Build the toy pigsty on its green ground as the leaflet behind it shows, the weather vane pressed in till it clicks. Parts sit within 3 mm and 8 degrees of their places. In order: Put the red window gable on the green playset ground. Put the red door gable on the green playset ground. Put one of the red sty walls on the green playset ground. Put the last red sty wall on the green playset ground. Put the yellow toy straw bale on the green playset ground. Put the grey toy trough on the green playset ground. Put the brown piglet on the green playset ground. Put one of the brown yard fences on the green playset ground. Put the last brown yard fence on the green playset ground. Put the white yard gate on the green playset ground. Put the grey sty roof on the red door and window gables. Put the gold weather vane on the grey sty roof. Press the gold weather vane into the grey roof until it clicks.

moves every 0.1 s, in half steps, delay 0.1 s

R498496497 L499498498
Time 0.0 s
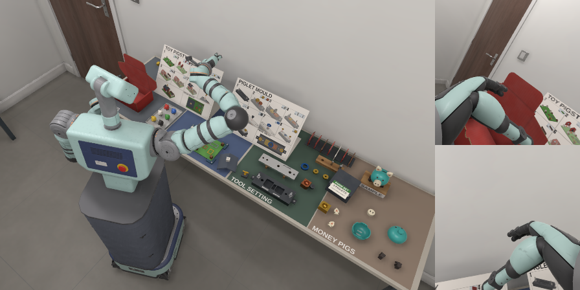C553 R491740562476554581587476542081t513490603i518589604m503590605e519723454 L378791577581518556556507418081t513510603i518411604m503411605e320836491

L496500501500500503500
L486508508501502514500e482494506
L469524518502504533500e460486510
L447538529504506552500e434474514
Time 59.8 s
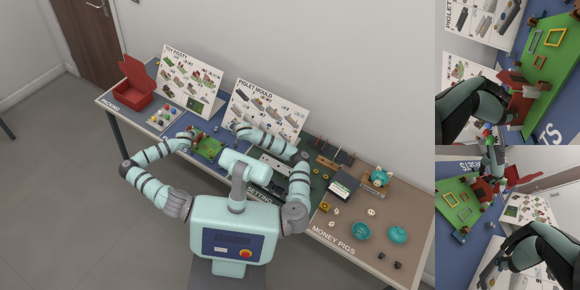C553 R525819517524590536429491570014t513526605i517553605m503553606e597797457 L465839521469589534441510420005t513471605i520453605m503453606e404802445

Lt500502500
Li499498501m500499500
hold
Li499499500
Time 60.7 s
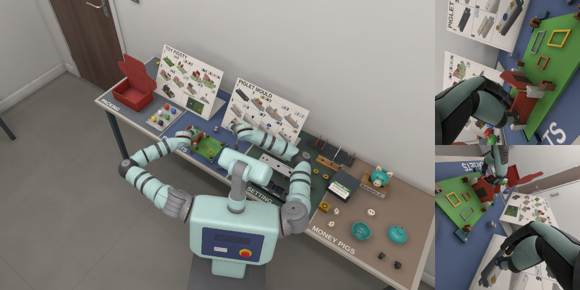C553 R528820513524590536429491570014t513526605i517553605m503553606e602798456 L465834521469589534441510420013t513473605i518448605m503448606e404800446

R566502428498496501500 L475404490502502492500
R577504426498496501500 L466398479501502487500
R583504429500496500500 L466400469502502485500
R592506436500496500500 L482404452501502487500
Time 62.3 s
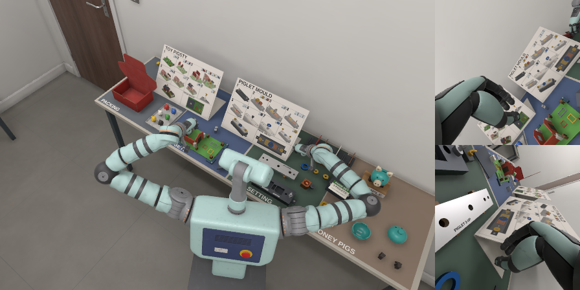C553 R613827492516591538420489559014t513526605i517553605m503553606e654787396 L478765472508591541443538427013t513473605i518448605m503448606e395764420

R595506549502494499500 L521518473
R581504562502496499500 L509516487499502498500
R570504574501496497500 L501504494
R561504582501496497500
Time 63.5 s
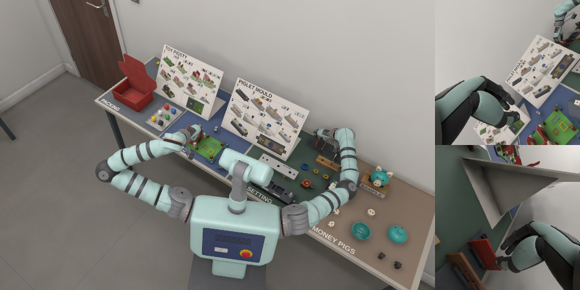C553 R641834521513591540416489553014t513526605i517553605m503553606e643803423 L481768469510591541444539427013t513473605i518448605m503448606e395764419

hold
hold
R496496498
R494496499
hold
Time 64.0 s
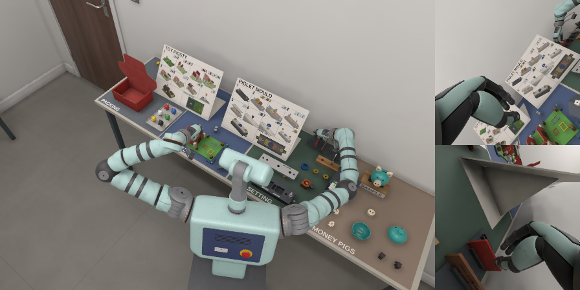C553 R641834522513591540416489553014t513526605i517553605m503553606e643803423 L481768469510591541444539427013t513473605i518448605m503448606e395764419

hold
hold
R502510496
R504522495t500504500i500497500m500496500
R502524496t500506500i500495500m500494500
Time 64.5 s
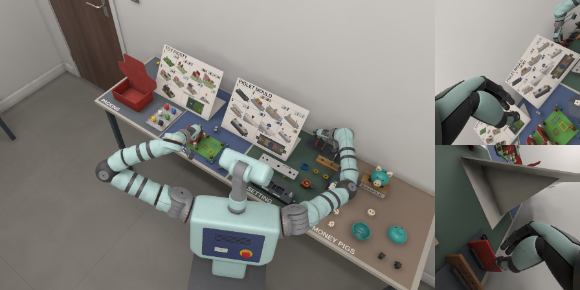C553 R641836521513591540416489553014t513526605i517552605m503553606e643804422 L481768469510591541444539427013t513473605i518448605m503448606e395764419

R500522496t500506500i501495500
R498512497502500499500t500506500i501494500m500494500
Rt500506500i500494500m500494500
Rt500501499i500494499m500499499
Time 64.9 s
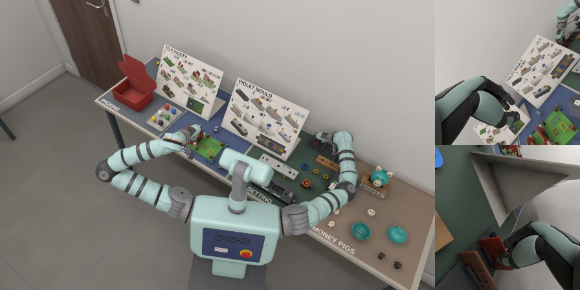C553 R641840521513590540416489553002t513532605i518547606m503546606e643806422 L481768469510591541444539427013t513473605i518448605m503448606e395764419

Rt501509497i499496498m501498498
Rt502516493i499493496m501496497
Rt502521491i499491495m501494497
R499492498t502519492i499490495
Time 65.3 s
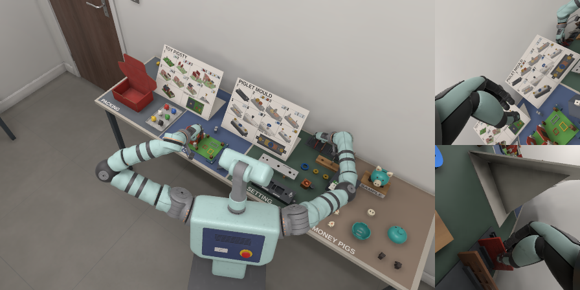C553 R641840521514590540416489553000t513534605i518545605m504546605e643806422 L481768469510591541444539427013t513473605i518448605m503448606e395764419

R498474497t502517493m500493497
R499454491500502500500
R504438469498508501500
R505432445498514501500
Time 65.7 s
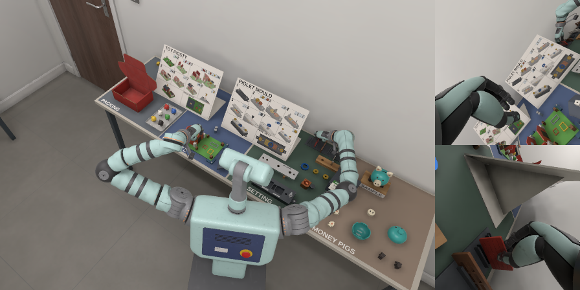C553 R642834520514591540417489554000t513534604i517546605m504545605e646802419 L481768469510591541444539427013t513473605i518448605m503448606e395764419

R489438426498516501500
R469446420498516501500e533440418
R444452426498518501500
R424456439498518501500
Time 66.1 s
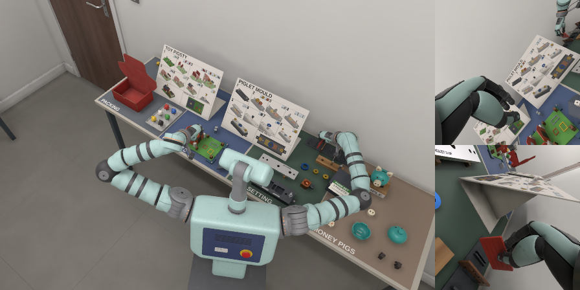C553 R638821505519591537424490565000t513534604i517546605m504545605e653789401 L481768468510591541444539427013t513473605i518448605m503448606e395764419

R414458450497516502500
R408458458497516502500
R403460469498518501500
R400462480500518500500
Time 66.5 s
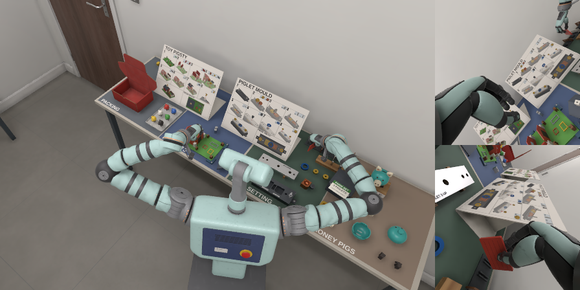C553 R619813494524592533434491574000t513534604i517546605m504545605e653780397 L481768469510591541444539427013t513473605i518448605m503448606e395764419

R403466492500516500500
R408472501500516500500
R427478503501512502500
R450484503501508502500
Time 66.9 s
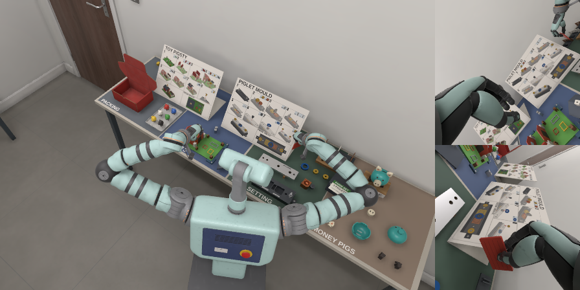C553 R599807493528591530443491582000t513534604i517546605m504545605e650782410 L481768469510591541444539427013t513473605i518448605m503448606e395764419

R477490500
hold
R501498497
hold
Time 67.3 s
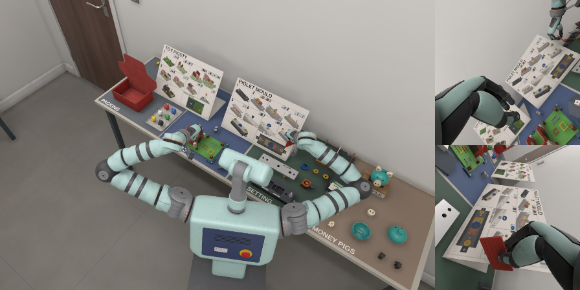C553 R595805493528591529446490583000t513534604i517546605m504545605e649783413 L481768469510591541444539427013t513473605i518448605m503448606e395764419

hold
hold
R501498497
R501500497
hold
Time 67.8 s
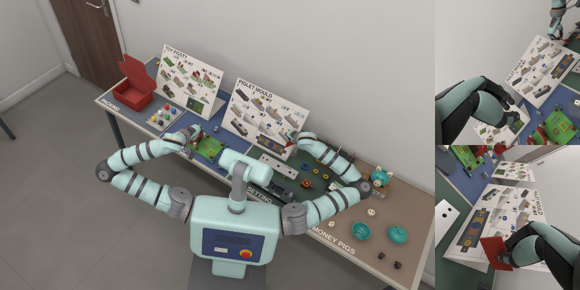C553 R595806493528591529446490583000t513534604i517546605m504545605e649783413 L481768469510591541444539427013t513473605i518448605m503448606e395764419

R501498497
hold
hold
B500502499
B502507496
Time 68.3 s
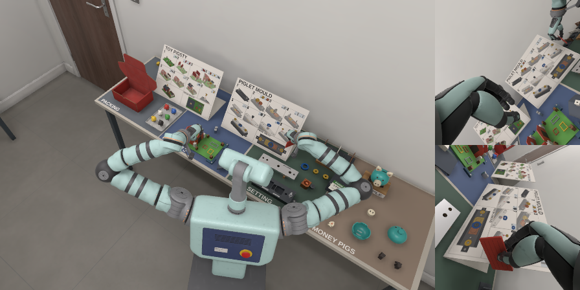C553 R595806493528591529446490583000t513534604i517546605m504545605e649783412 L481768469510591541443539427013t513473605i518448605m503448606e395764419

B504515492
B506524487
R491496501499500498500 B507532482
B509538478
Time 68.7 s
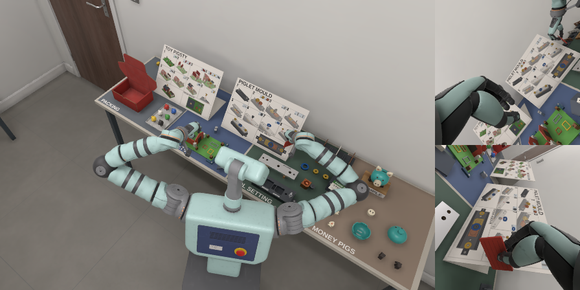C553 R591806494529591528449491585000t513534604i517546605m504545605e641783412 L476768474511591540441539429013t513473605i518448605m503448606e388764428

B512544475
Rt501517493 B513550472
B514556468
B516560466
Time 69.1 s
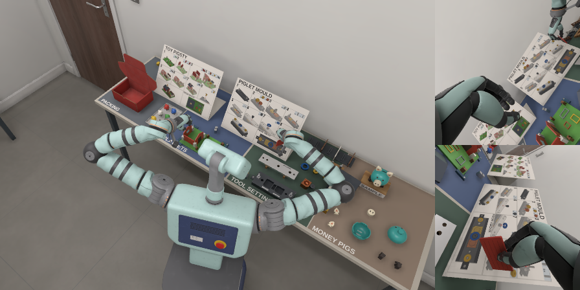C553 R581806495532592525456491589000t513534604i517546605m504545605e624783409 L465768486515591539435539435013t513473605i518448605m503448606e373764447

B517563464
B518566463
B518567462
B518567462
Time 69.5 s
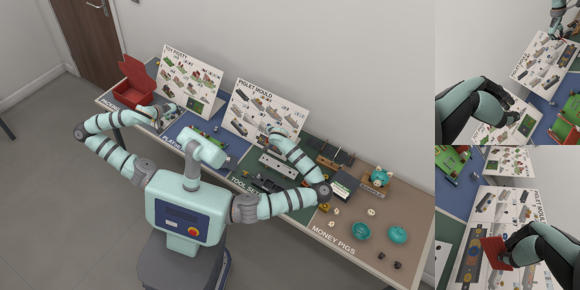C553 R568806500535591521467491594000t513534604i517546605m504545605e602783409 L451768503519591537428539443013t513473605i518448605m503448606e357764475

B518567462
B517565463
B516562464
B516559466
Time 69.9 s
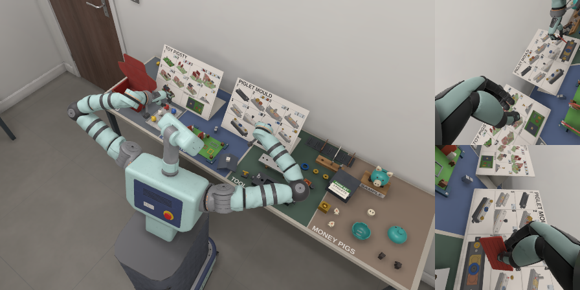C553 R556806505537591517478491597000t513534604i517546605m504545605e579783411 L440768522524591535422539451013t513473605i518448605m503448606e343764505

B515555469
B513550472
B511544475
B509537479
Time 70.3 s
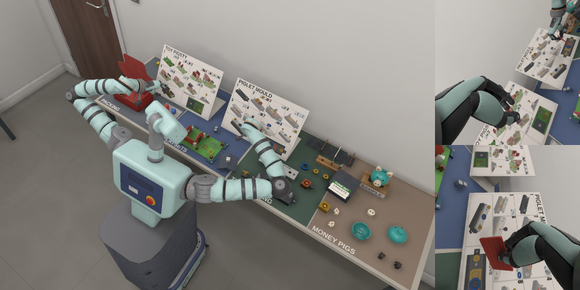C553 R547806510538591514486491599000t513534604i517546605m504545605e562783414 L433768538527591532418539458013t513473605i518448605m503448606e335764529

B507530483
B506523488
B504515492
B501507496
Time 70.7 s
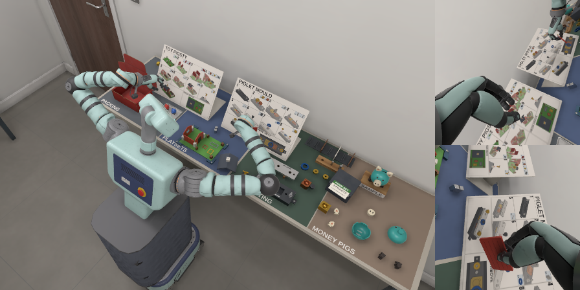C553 R543806513539591512490491599000t513534604i517546605m504545605e554783416 L430768545528591531416539462013t513473605i518448605m503448606e332764540

B499504497
B498509495
B496518490
B493526485
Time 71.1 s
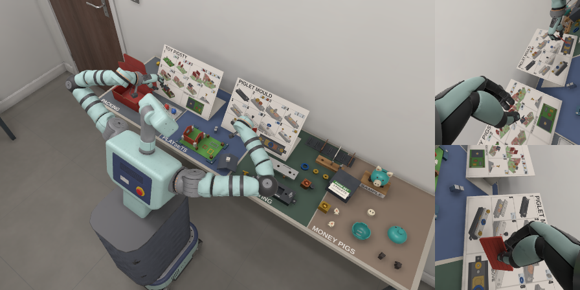C553 R542806511538592512492490599000t513534604i517546605m504545605e549783416 L430768545528591531415539463013t513473605i518448605m503448606e330764543

B492534481
B490541477
B489548473
B488553470
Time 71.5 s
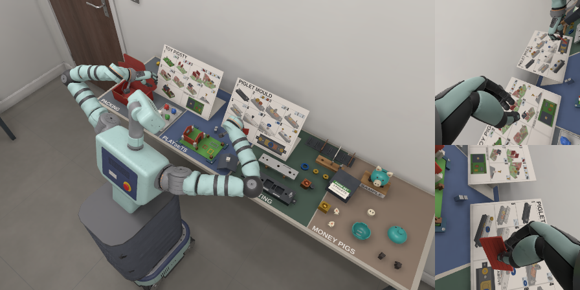C553 R529806510539591509499491600000t513534604i517546605m504545605e531783414 L420768551530591529413539469013t513473605i518448605m503448606e321764556

R497496501 B487558467
B486562465
B485565464
B485567463
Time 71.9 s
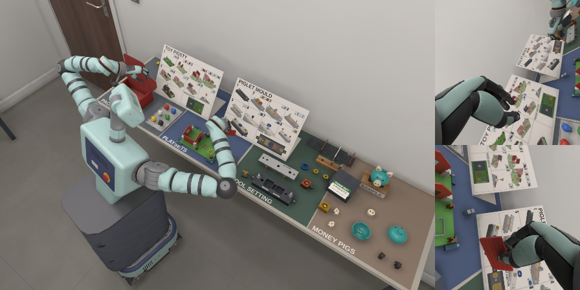C553 R511806509540591505509491599000t513534604i517546605m504545605e503783413 L407768561533591526410539478013t513473605i518448605m503448606e309764576

B485568462
B485567462
B486566462
B486565463
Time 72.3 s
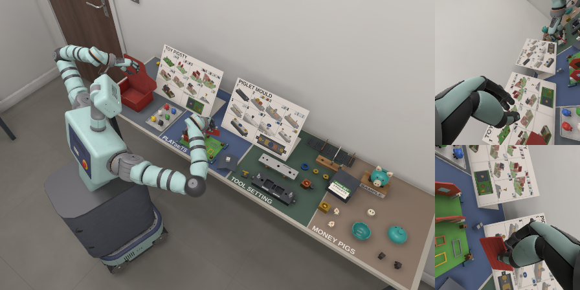C553 R492806510541591500521491597000t513534604i517546605m504545605e472783415 L394768574536591521409539489013t513473605i518448605m503448606e299764600

B486561466
B487557468
B488552471
B489546474
